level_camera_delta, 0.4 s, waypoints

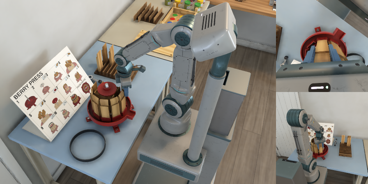R -67 984 921, 0 100 0, 19 0 -98, 39. Base. Camera 1146, 0 73 68, 100 0 0

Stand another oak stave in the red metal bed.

R501499500500500500515 B500500500
